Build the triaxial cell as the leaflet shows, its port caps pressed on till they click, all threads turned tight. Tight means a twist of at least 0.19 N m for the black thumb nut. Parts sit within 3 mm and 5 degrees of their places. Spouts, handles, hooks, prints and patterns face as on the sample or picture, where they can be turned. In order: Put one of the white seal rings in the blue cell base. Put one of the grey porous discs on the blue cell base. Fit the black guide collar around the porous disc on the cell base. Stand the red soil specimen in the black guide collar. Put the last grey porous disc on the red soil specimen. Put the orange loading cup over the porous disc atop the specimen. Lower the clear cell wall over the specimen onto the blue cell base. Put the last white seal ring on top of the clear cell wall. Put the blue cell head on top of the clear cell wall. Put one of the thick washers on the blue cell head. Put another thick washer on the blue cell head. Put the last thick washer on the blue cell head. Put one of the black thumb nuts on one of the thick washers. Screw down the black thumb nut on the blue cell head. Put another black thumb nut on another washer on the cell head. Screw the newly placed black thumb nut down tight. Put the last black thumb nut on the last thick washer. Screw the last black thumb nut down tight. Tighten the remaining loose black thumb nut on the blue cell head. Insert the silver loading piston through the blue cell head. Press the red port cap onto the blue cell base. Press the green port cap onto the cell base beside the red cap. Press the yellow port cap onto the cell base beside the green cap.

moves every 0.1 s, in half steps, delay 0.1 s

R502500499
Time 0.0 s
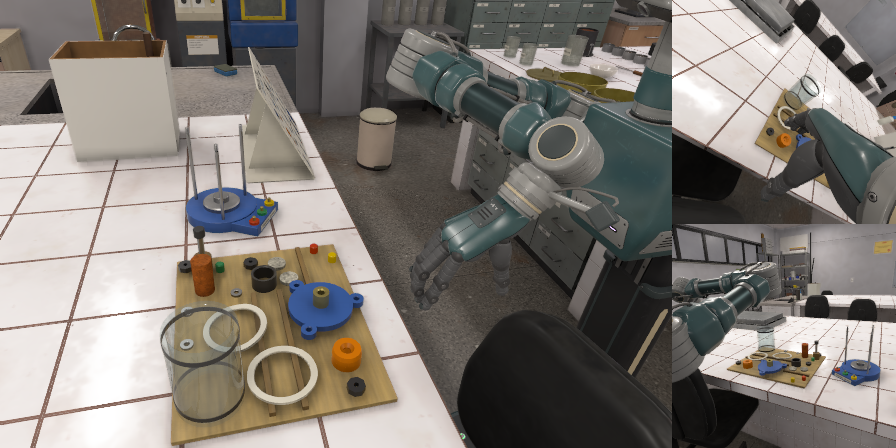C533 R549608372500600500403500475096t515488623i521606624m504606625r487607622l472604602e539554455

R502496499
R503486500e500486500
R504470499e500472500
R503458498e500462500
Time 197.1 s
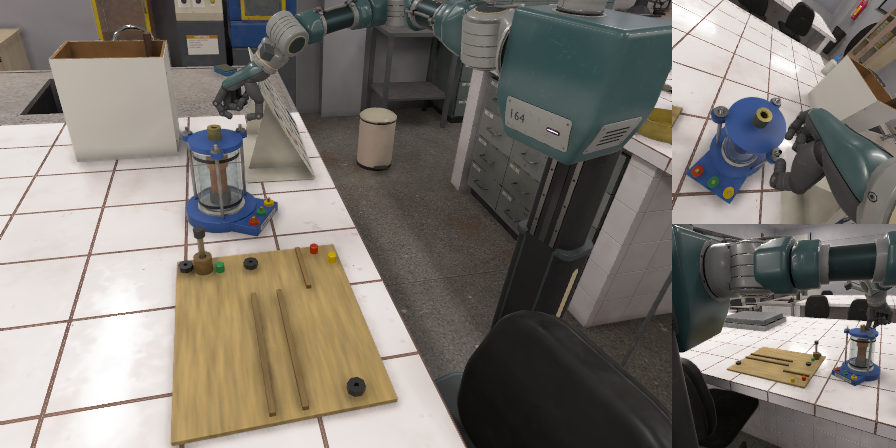C533 R447604512497599489401499512019t517523607i517571608m506544574r490541566l478539560e541546564

hold
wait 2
Rt500499502i499502503m500500502
Rt501493510i500510512m499502515
Rt502480517i501524517m498519539
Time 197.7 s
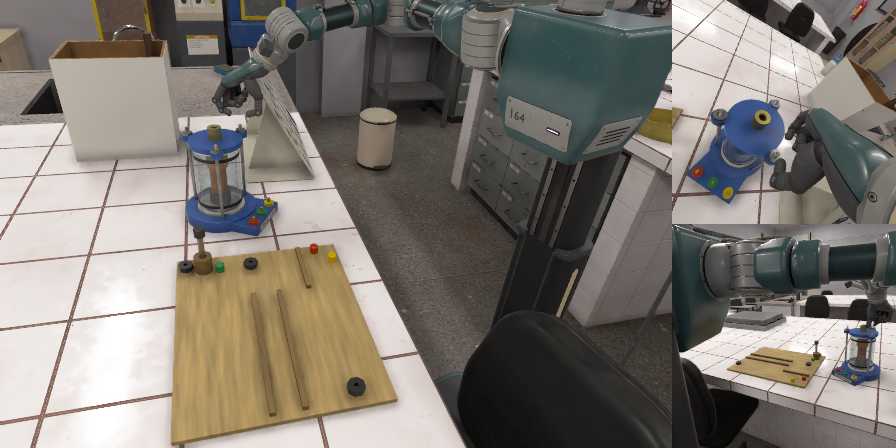C533 R447603512497599489401499512020t517523607i517571609m506544575r490541566l479539559e541546564

Rt499470514i505530512m499543547
R504498499t498474506i506520504m501553533
Rt497484499i506508499m502541513
Rt498493499i503503499m501525501
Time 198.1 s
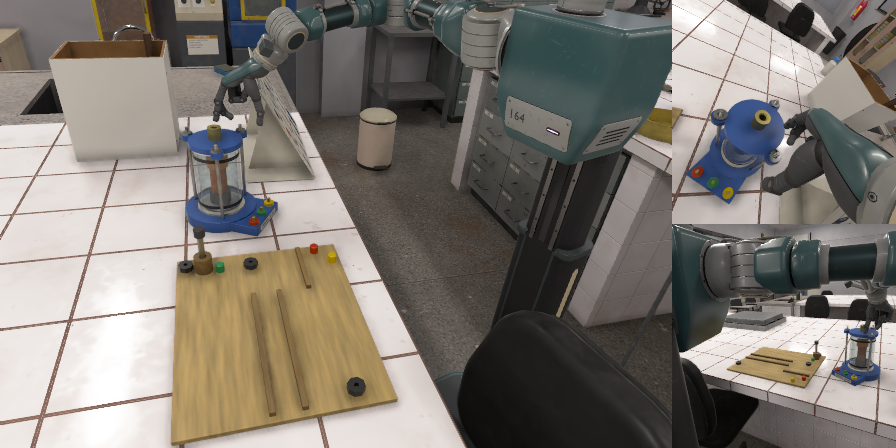C533 R447603512497599489401499512082t517495624i521603625m505581624r490541566l479539559e541546564

hold
hold
hold
hold
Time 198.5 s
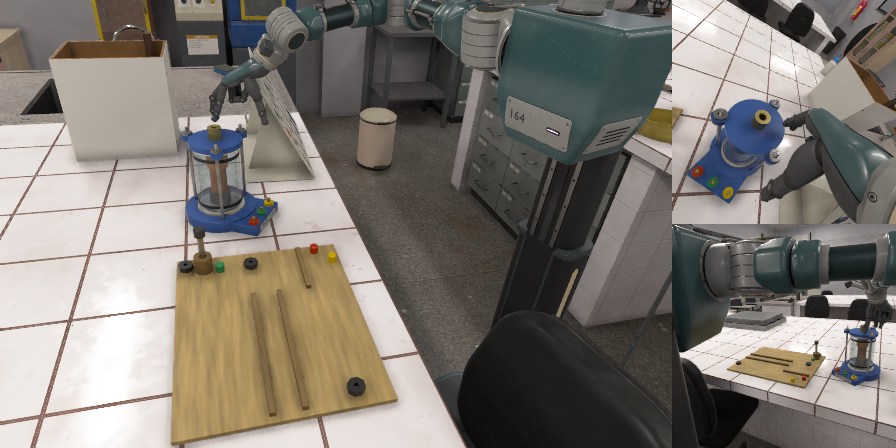C533 R447603512497599489401499512096t515488623i523604625m506606625r490541566l479539559e541546564

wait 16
R504472495500498500500t500509501i500497500m500496500
R506448488t500514501i500491500m500491500
R510448467501494502500t500516501i500490500m500488500
R515464444503490500500t500513500i500493499m500488500
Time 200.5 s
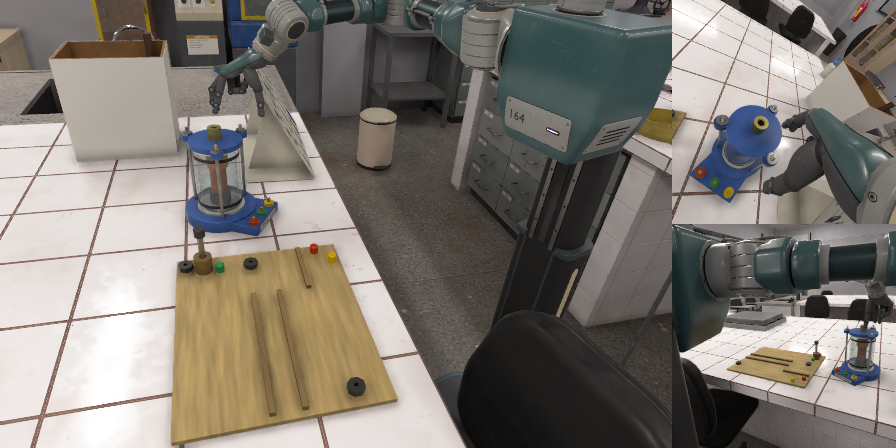C533 R448596510497599489401499511085t515498624i523596627m506600625r490541566l479539559e541546564

R520488420504488499500t500513500i500492499m500488500
R523510405504484499500t500514500i500489500m500488500
R526522398506482501500t500507500i501488500m500488500
R526524398506484501500t500504500i501488500m500489500
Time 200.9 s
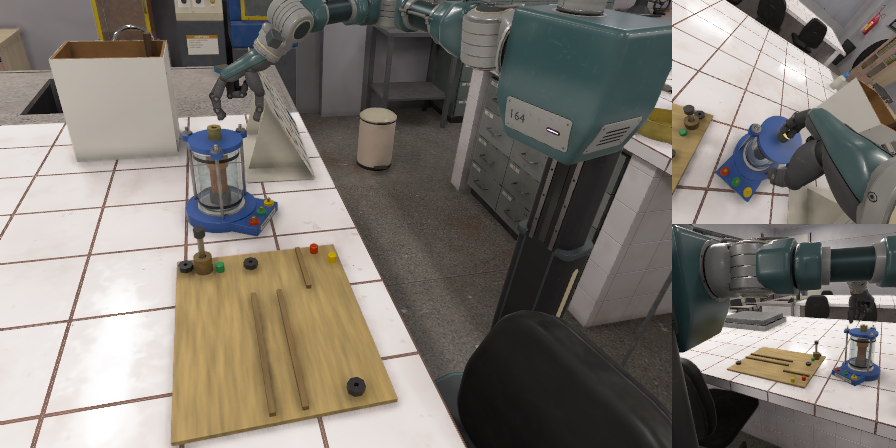C533 R452595493498600492400499501055t515514624i523585625m506584625r490541566l479539559e534547561

R526522398504484499500t500502500i500495500m500495500
R526522398504484499500i500496500m500496500
R527524399506482501500t500499500i500499500m501500500
R525526401506482501500t500503500i500497500m500497500e443510451
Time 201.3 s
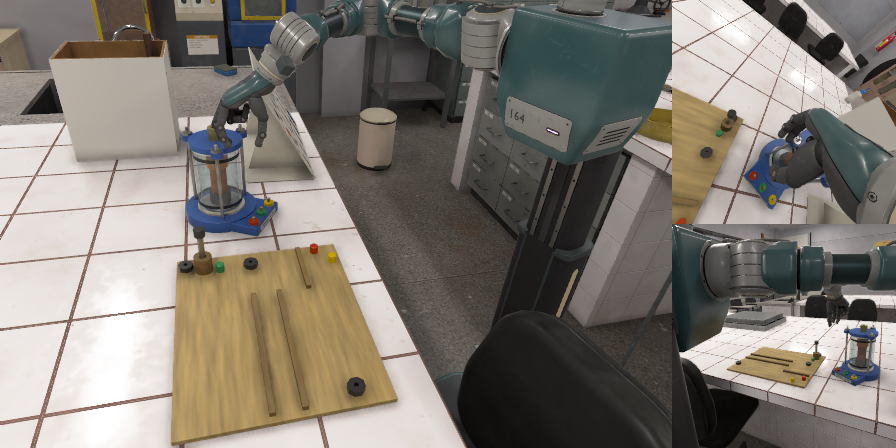C533 R457601470499600496401499488044t515517624i524576625m506576625r490541566l479539559e521550552

R525534404503484500500t500501500i500499500m500499500
R522542410503486500500t500503500i500498500m500498500
R520560430504488499500t500501500i500501500m501500500
R514570449503492500500i500501500m501500500
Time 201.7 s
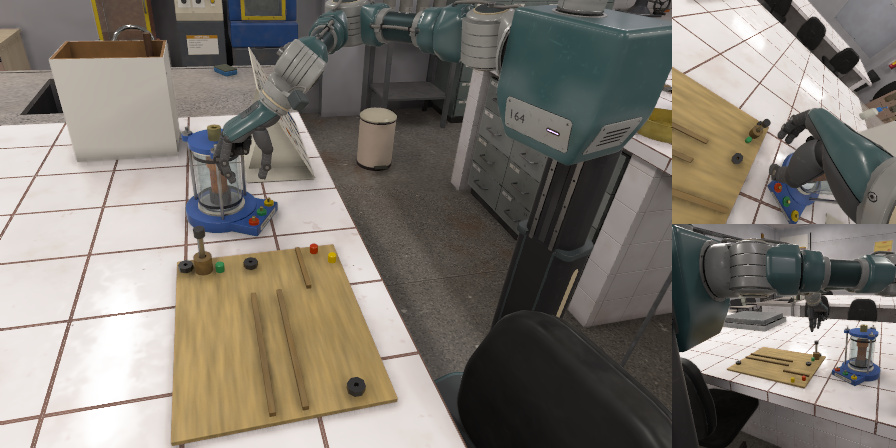C533 R461609450500600499403499477041t515519624i524574625m506575625r490541566l479539559e509554539

R510578470i500501500m500501500
R508582487500498500500
R505582496m499500500e496524488
R503582498e496522488
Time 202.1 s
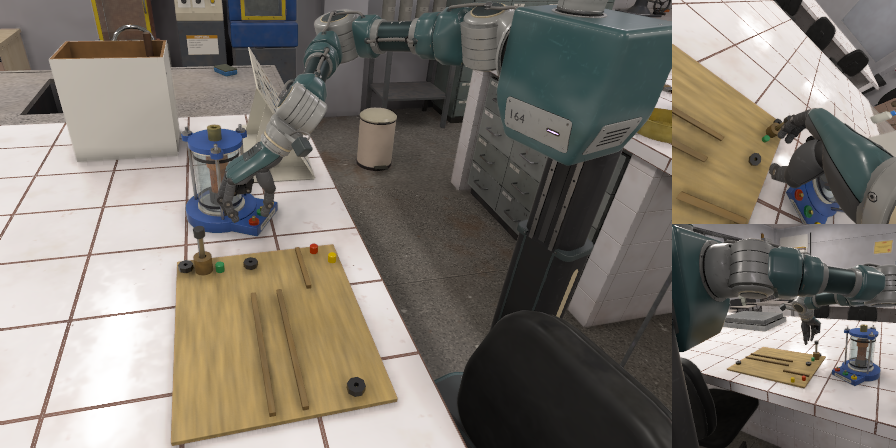C533 R463627445500600500404500474041t515519624i524575625m507575625r490541566l479539559e504560532

R503580498
R503576500
R503554500
R503532500
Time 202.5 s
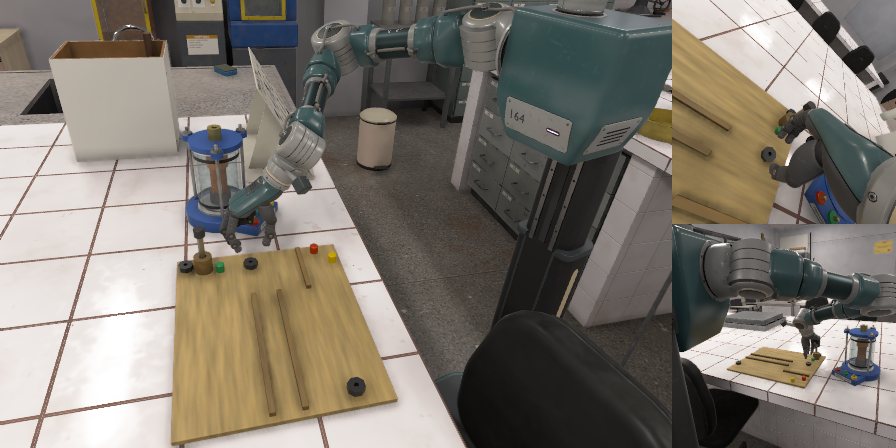C533 R463644445500600500404500474041t515519624i524575625m506575625r490541566l479539559e504566529

hold
R502502499
hold
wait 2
R499510498
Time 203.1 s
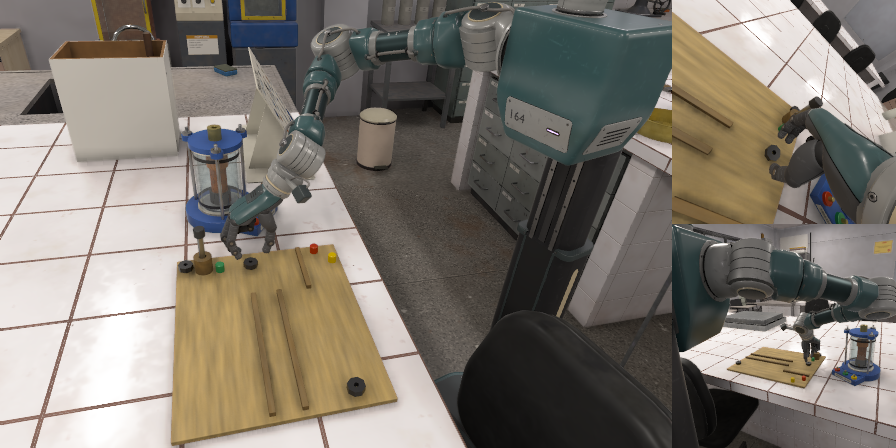C533 R463647445500600500403500474041t515519624i524575625m506575625r490541566l479539559e504568528

R496522498501498502500
R497528500
R500526500
R502520499
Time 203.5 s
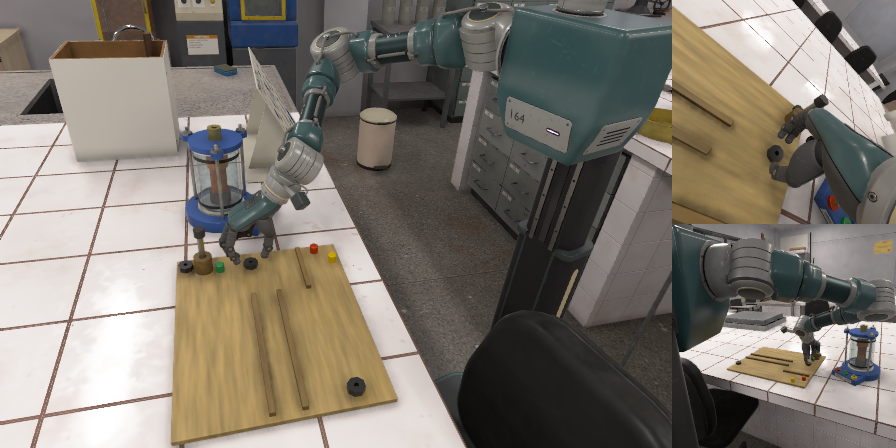C533 R462651445500600500404500473041t515519624i524575625m506575625r490541566l479539559e503570527

R502516499
R503510500
hold
hold
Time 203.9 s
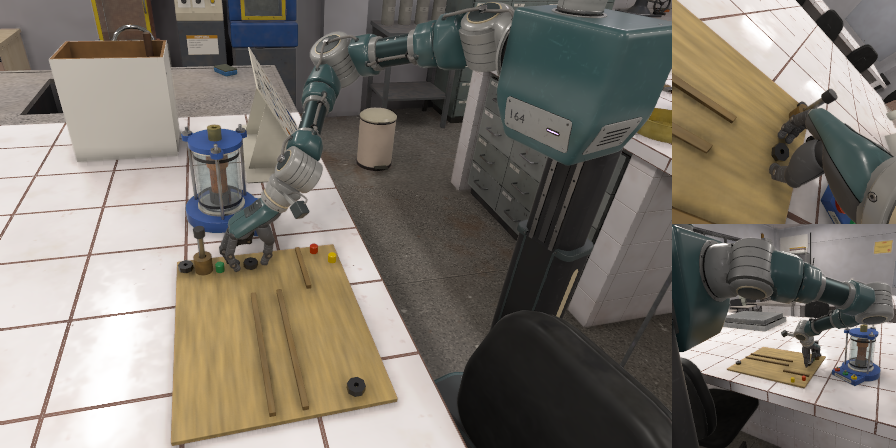C533 R462655445500600500404500473041t515519624i524575625m506575625r490541566l479539559e503572526

Rt500503500i500497500m500497500
Rt500505500i500495500m500495500
Ri500495500m500495500
Rt500504500i500495500m500495500
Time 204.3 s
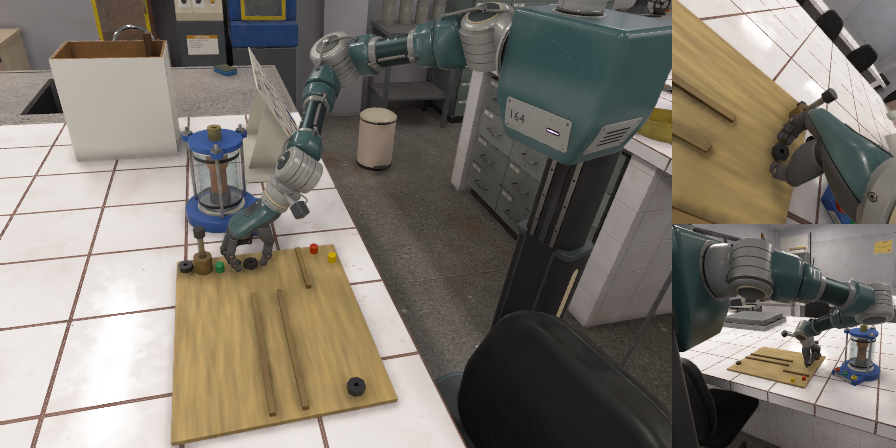C533 R462655445500600500404500473034t515522624i524572625m506571625r490541566l479539559e503572526

Rt500504500i500495500m500495500
Rt500504500i500495500m500495500
Rt500504500i500495500m500495500
Rt500499500i500495500m500495500
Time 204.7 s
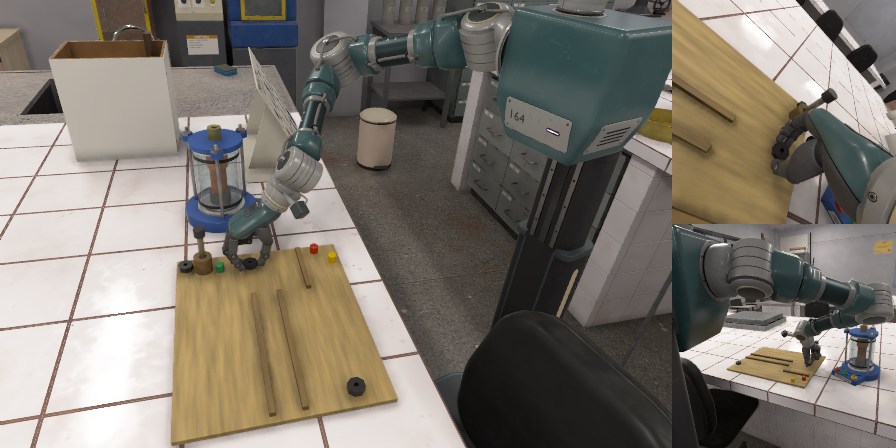C533 R461655445500600500404500473025t515526624i524566626m506566626r490541566l479539559e503572526

Rt500502499i500499499m500499499
Rt500509498i499497499m500498498r500500499l500500499
Rt501516497i499496499m500496498r500500497l500500497
Rt501516496i499494498m500494498
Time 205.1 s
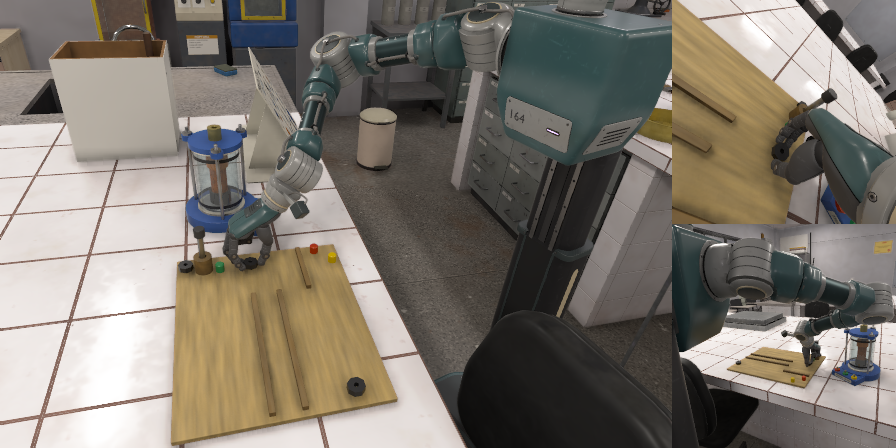C533 R461655445500600500404500473023t515526624i524565625m506565625r490541565l479539559e503572526

Ri499492498m500493498r500500497
Rm500491497r500500497l501501498
Rl501501498
Rm500492497r500500497l501501498
Rl500500498
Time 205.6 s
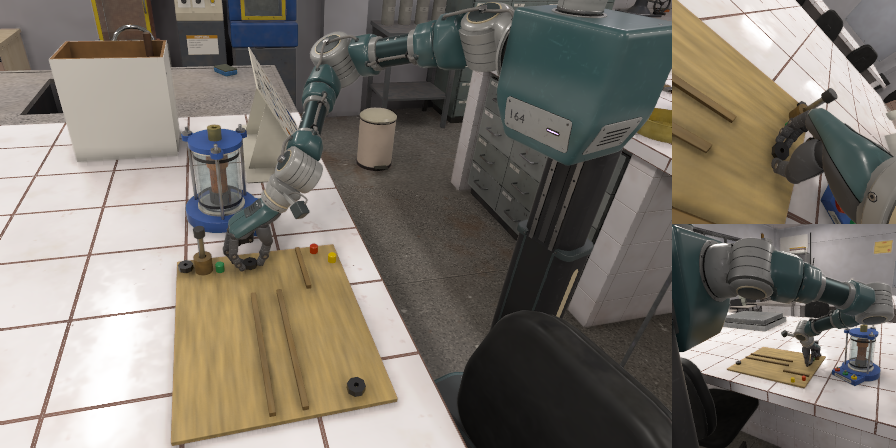C533 R461655445500600500404500473022t515527624i524564625m506564625r490541561l479540555e503572526

R503494498r500501497l500500498
R503478498
R503454500r499501498l500501498e498476511
R501428502e500462520
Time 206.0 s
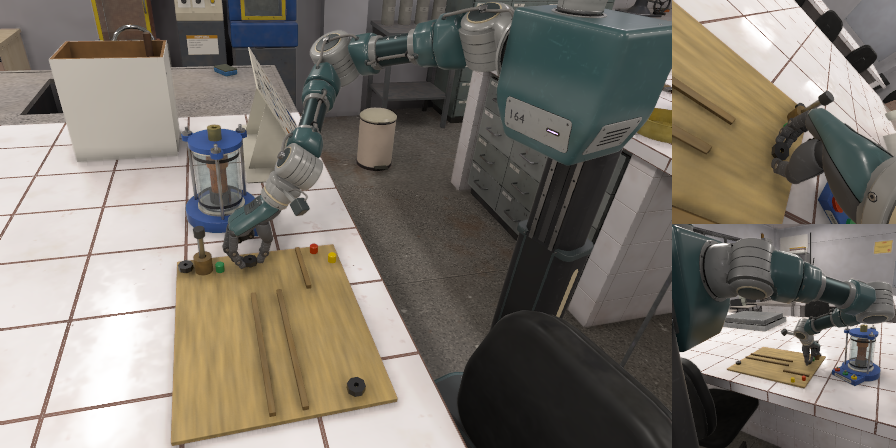C533 R462652445500600500404500473022t515527624i524564625m506564625r491541558l479540553e503571526

R498410507500498500500e505458526
R493404518500492500500r500501499l500501499e513456538
R487408530500488500500e520454543
R479414541500484500500
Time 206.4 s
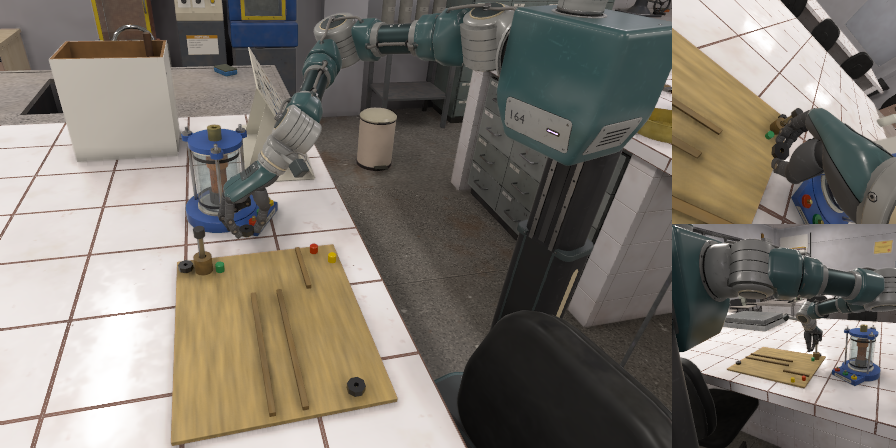C533 R460633447499600500405499469022t515527624i524564625m506564625r490542556l478542551e505563532

R473422551500478500500
R469430559500474500500
R465434564500474500500
R463436568500474500500
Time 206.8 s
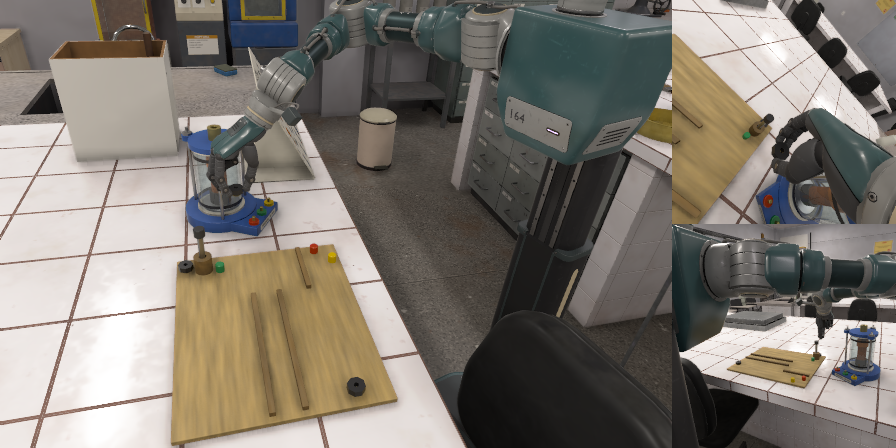C533 R453617459499600500411499454022t515527624i524564625m506564625r490542556l478542551e512554543

R463436568500472500500
R465438567500472500500
R465440564500474500500
R471450557501476502500
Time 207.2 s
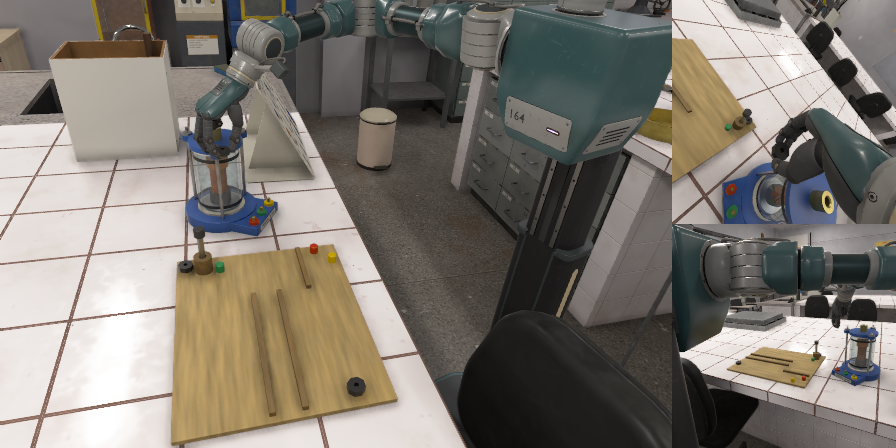C533 R445603474499600499422499437022t515527624i524564625m506564625r490542556l478542551e519550551

R478466544501480502500
R488494527500488500500
R497516512t502515497r500501500
R502516503
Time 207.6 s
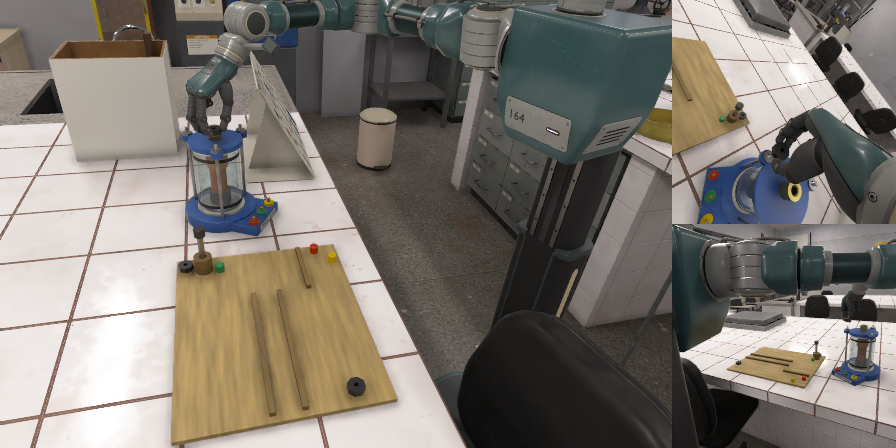C533 R440598483499600499430499428022t515527624i524564625m506564625r490542556l478542551e521549552

hold
hold
hold
R503498498501498502500
hold
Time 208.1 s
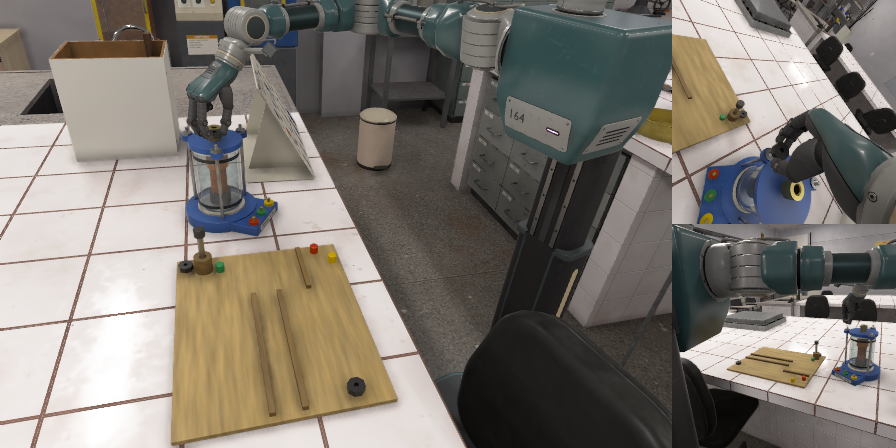C533 R440600483499600499430499428022t516527625i524564626m506564625r490543556l478542551e522549552

R503498498500500500500
hold
hold
R503502500
R503506500502500499500
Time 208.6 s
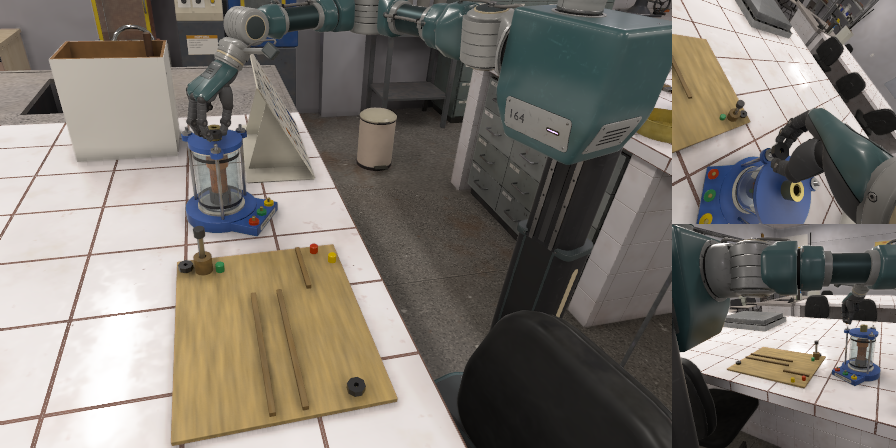C533 R440600483499600499431499428022t516527625i524564626m506564625r490543556l478542551e521549552

R502508499
R502510499
R502510499
R504510499
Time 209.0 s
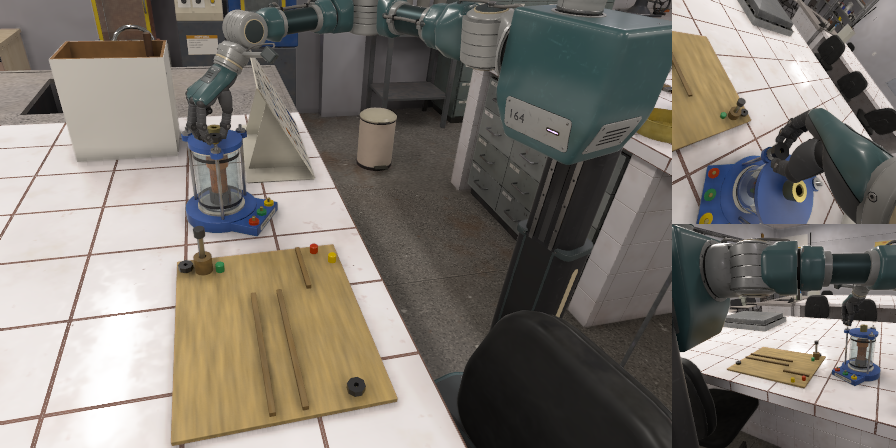C533 R439602483499600500431500428022t516527625i524564626m506564625r490543556l478542551e521550552

R504508499
R504508499
R502508499
R502510499
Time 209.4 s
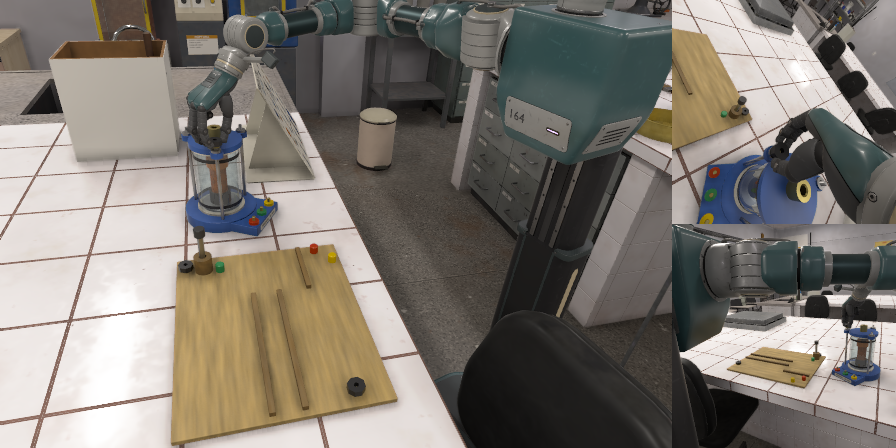C533 R439605483499600500431500428022t516527625i524564626m506564625r490543556l478542551e521550552

R503498498t501515495m499494498
hold
hold
hold
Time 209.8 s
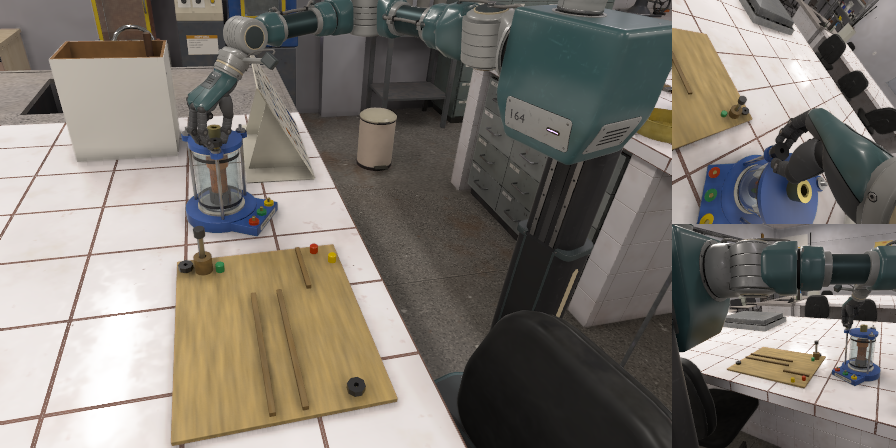C533 R439605483499600500431500428022t516527624i524564625m506564625r490543556l478542551e521550552

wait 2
Rt501514496
Rt500507498i499497499m500497499
Rt500499500i500501500m500501500
hold
Rt500499500i500502500m500502500
Rt500499500i500502500m500502500
Rt500497500i500504500m500504500
Rt500492500i500508500m500508500r500500503l500500502
Rt500494500r500498506l501498505
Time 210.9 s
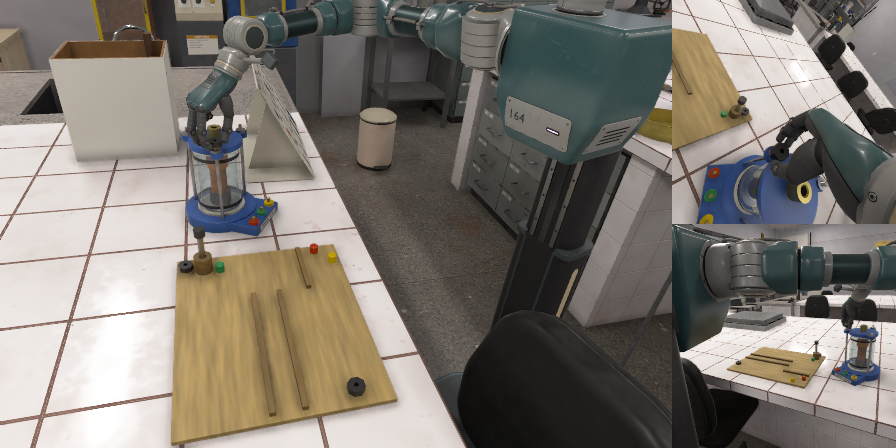C533 R439605483499600500431500428030t516523624i524568625m506568625r490543556l478542551e521550552

Rt500497500r500499504l500498503
Rm501502500r500498506l501498505
Rl500500503
Rr500498503
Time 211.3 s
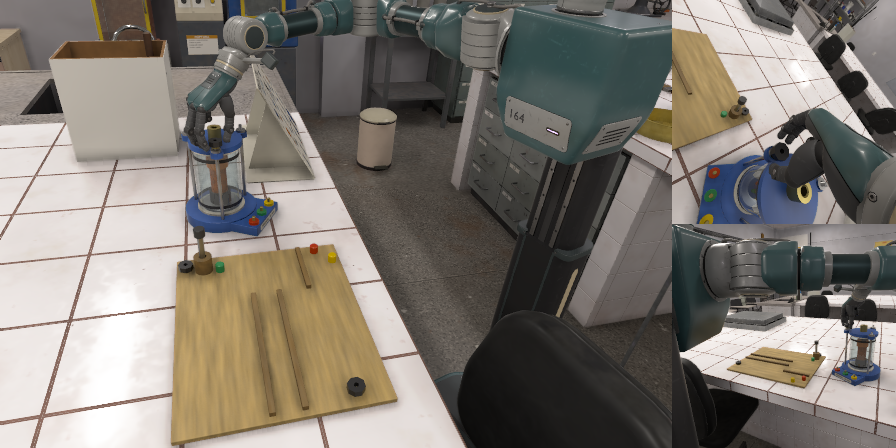C533 R439605483499600500431500428040t516519624i524574625m506574625r490541563l479540556e521550552

Rr500500502l500500502
hold
R503498488r500500501
R500498470499500498500
R498498461l500499501
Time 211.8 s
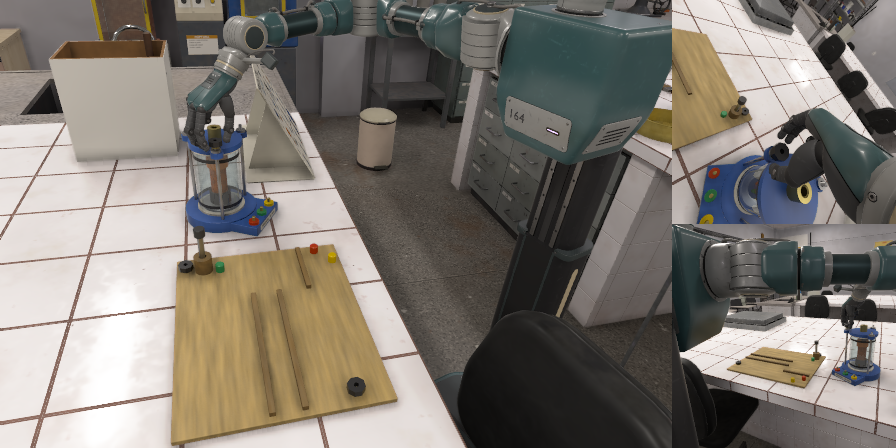C533 R439605482499600500430500428040t515519624i524574625m507574625r490540566l478540559e520550551

R493498465
R487498472t499504500
R478498481
R474498492t497506499
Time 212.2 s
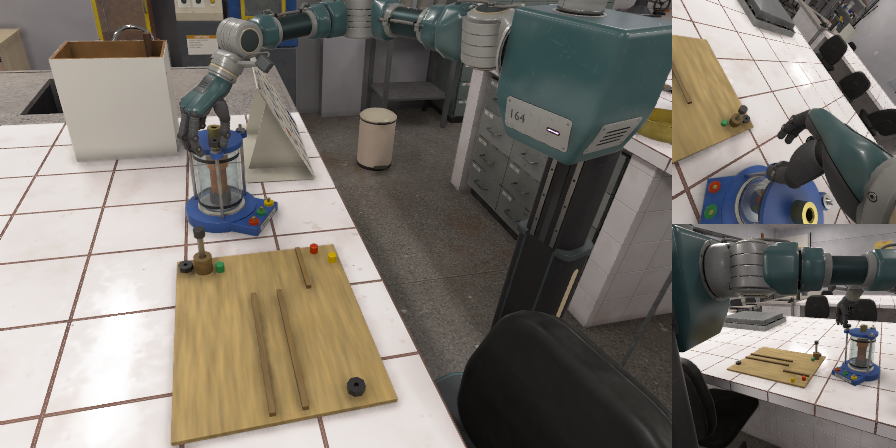C533 R438605475500600500431500428044t518515625i524574625m507574625r490540566l478539560e516551547

R472500506t494505499
R477500520
R485500529t493499500
R497500532
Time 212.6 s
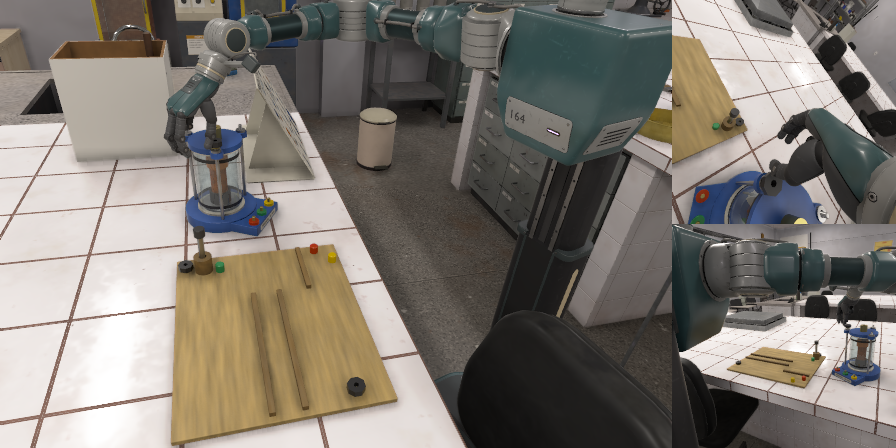C533 R432605475500600499431500428034t517525624i524574625m507574625r490540566l478539560e513552544

R510500533t497494501
R521500524t499493501
R526500515t501493501
R531498504t502495501
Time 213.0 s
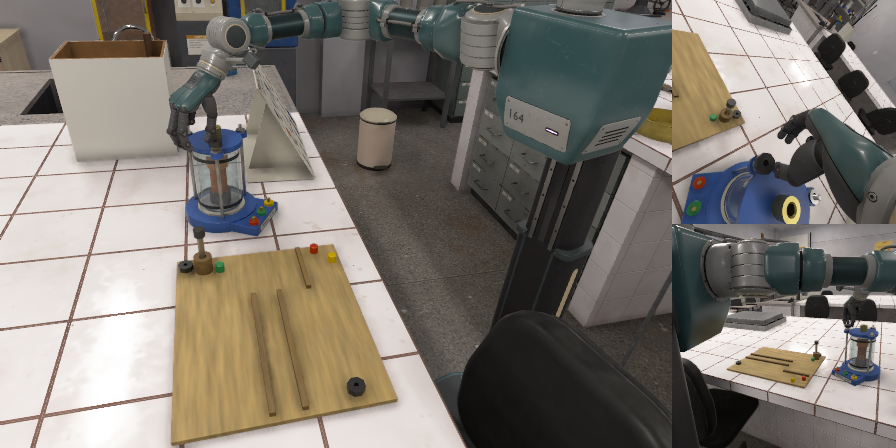C533 R432605482500600499430500428037t511522624i524574625m507574625r490540566l478539560e516552547

R531498494t503496500
R528498484t504498500
R520498477t503501500
R508498471t504503500
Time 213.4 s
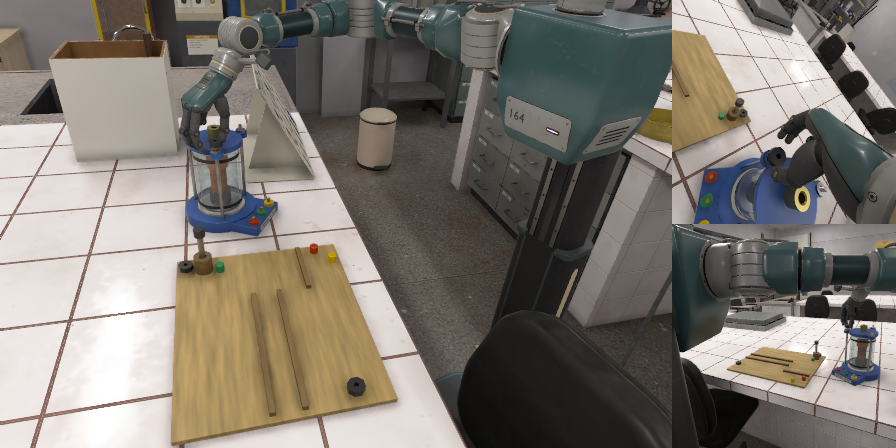C533 R438605481500600500431500428044t512515624i524574625m507574625r490540566l478539560e519551550

R499500468
R488500474t502505500
R478498481t500506500
R474498492t498506499
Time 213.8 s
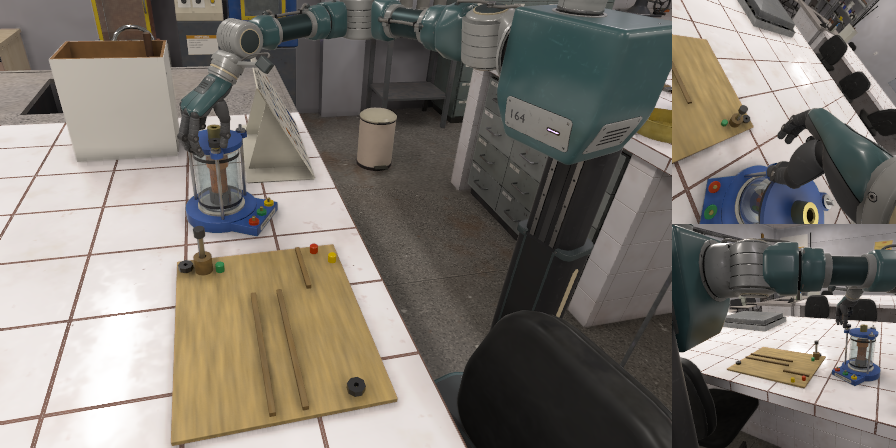C533 R438605475500600500431500428044t518515625i524574625m507574625r490540566l478539560e516552547

R474498505t496505499
R479500518t494503499
R486500528t494500500
R497500532t494496500
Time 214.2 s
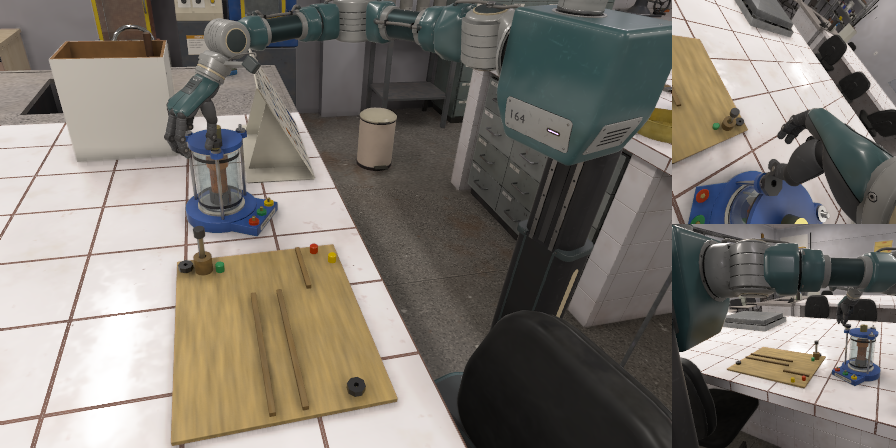C533 R432605475500600499431500428034t519525624i524574625m507574625r490540566l478539560e513552544

R508500534t496493501
R519500528t498491501
R529500518t500491501
R532498506t501493501
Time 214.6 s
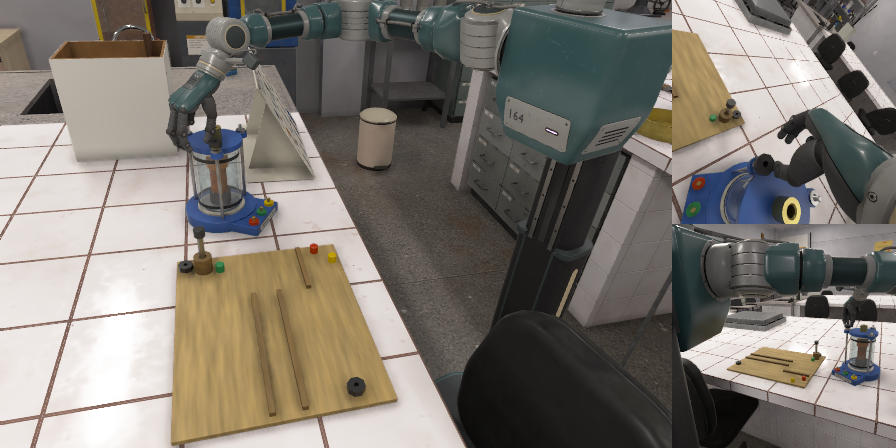C533 R432605481500600499430500428037t512522624i524574625m507574625r490540566l478539560e516552547

R532498493t502496501
R527498482t503499501
R519500476t503503500
R509500473
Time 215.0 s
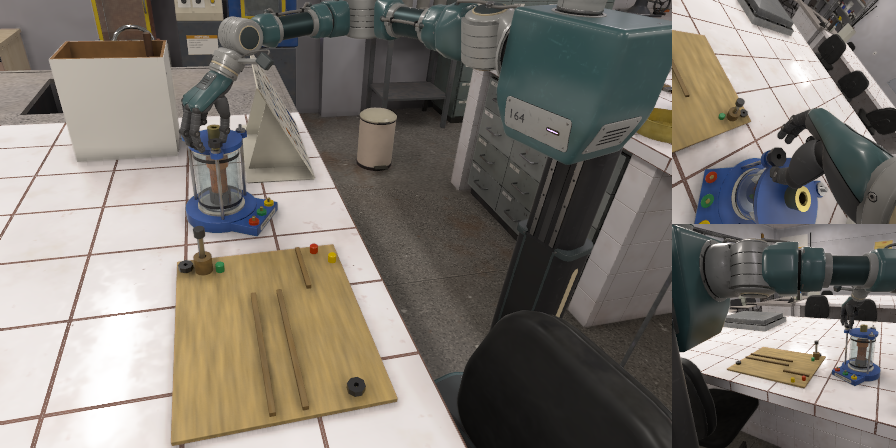C533 R438605481500600500431500428044t512515625i524574625m507574625r490540566l478539560e519551550

R498498471t502505499
R488498474t501506499
R478498481t500507499e477498480
R472498493t498507499
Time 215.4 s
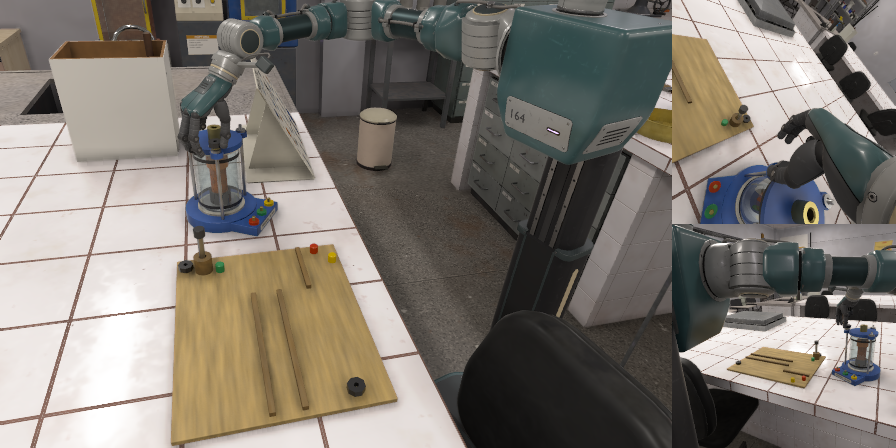C533 R438605475500600500431500428043t518516625i524574625m507574625r490540566l478539560e516552547

R471498505t496505500
R478500517t494502500
R486500528t494499500
R499498531t495496500
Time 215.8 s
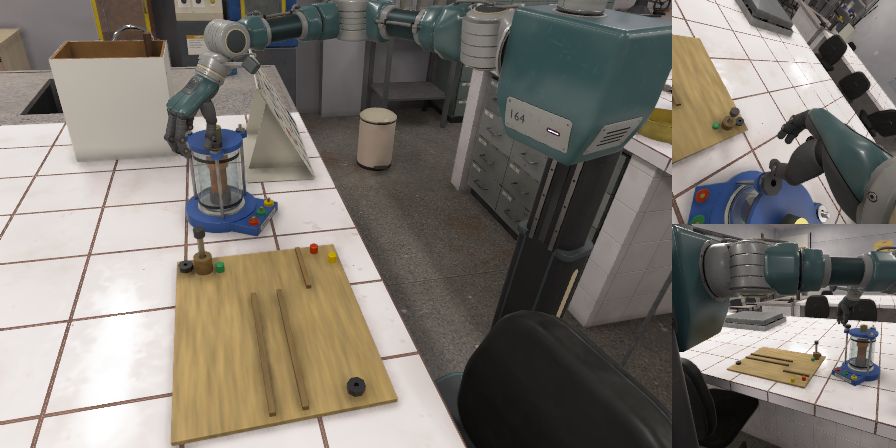C533 R432605475500600499431500428034t517525624i524574625m507574625r490540566l478539560e513552544

R509500531t497493501
R519500526t499492501
R528498517t501492501
R534498509t502493501
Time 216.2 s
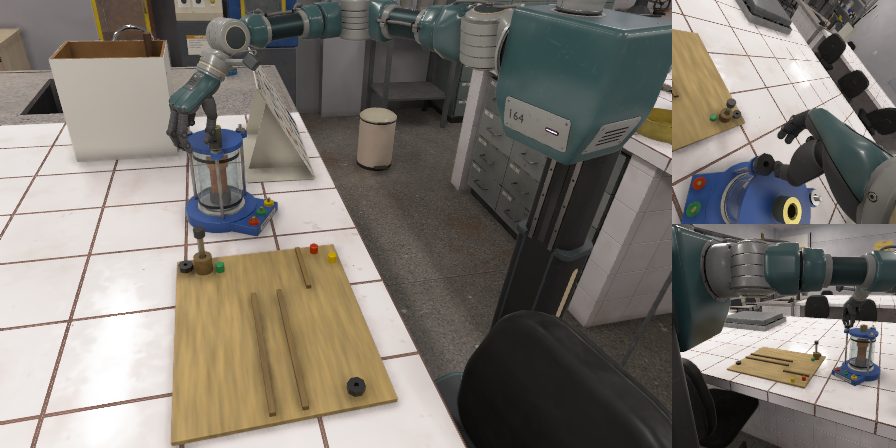C533 R432605482500600500431500428036t511523624i524574625m507574625r490540566l478539560e516551547

R541498504t503495501
R534498502t504497501
R517498500t502502500
hold
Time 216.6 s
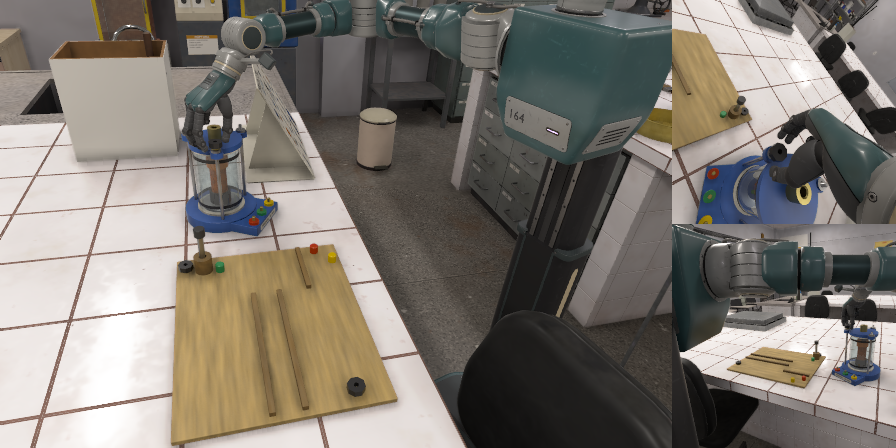C533 R439605483500600500431500428043t514516625i524574625m507574625r490540566l478539560e520550552

Rt500503499
hold
Rt500501500
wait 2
R502498496
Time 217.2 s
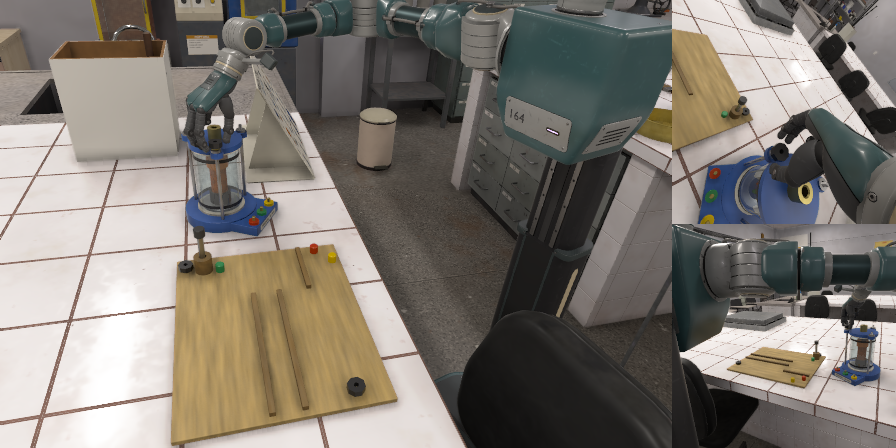C533 R439605483500600500431500428040t515519624i524574625m507574625r490540566l478539560e520550551

R503498480
R502496466
R499496463
R493498468
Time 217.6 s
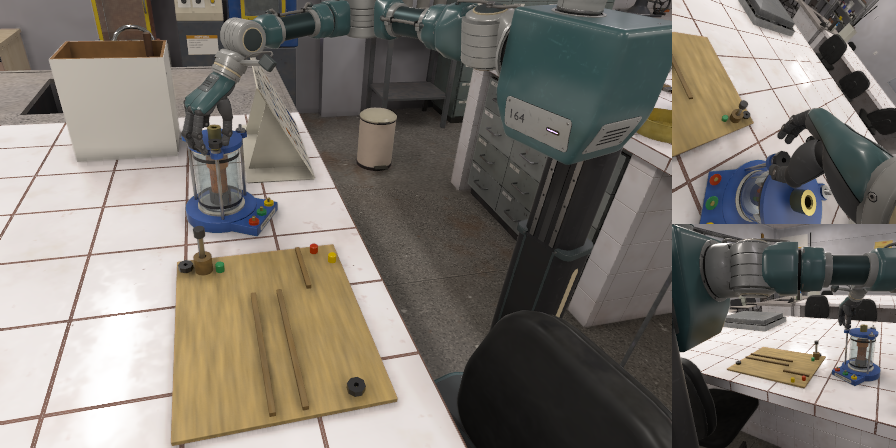C533 R439605479500600500430500428043t515516625i524574625m507574625r490540566l478539560e519551550

R485498476t500504499
R476498485t498505499
R472498499t497505499
R471500512t495504499
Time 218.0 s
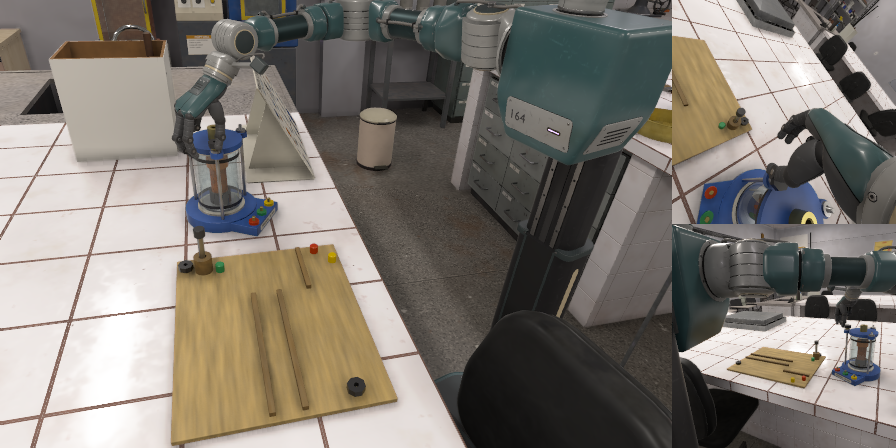C533 R435605474500600499431500428041t520519624i524574625m507574625r490540566l478539560e514552546

R478500524t492501500
R490498530t493498500
R504498532t495496501
R513500530t497493501
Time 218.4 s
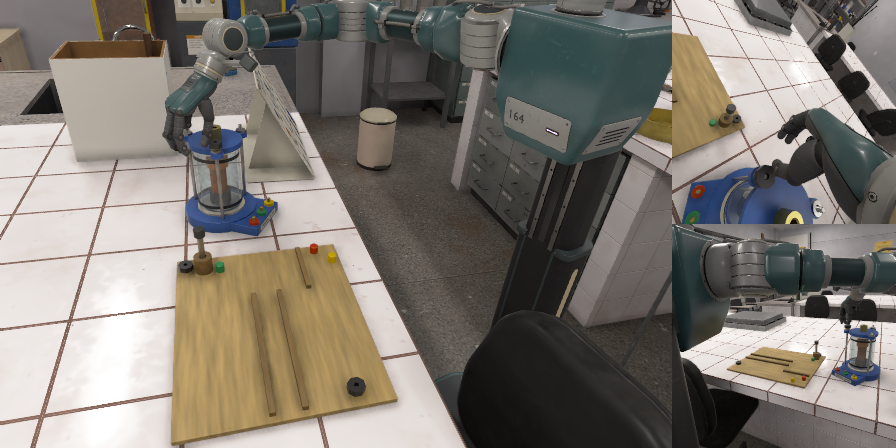C533 R431605478500600499431500428034t513526623i524574625m507574625r490540566l478539560e513552545

R524500522t500492501
R531500514t502493501
R538498507
R540498503t504497501
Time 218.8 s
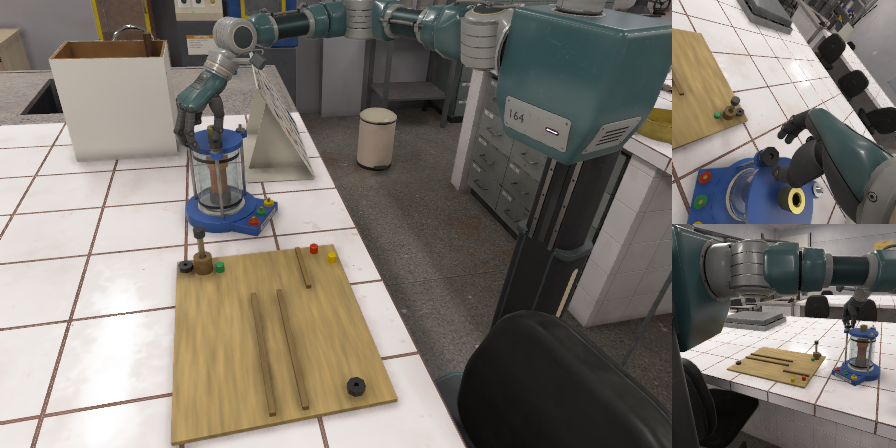C533 R435605483500600500430500428041t511518624i524574625m507574625r490540566l478539560e517552549

R527498499t503501500
Rt502502500
hold
hold
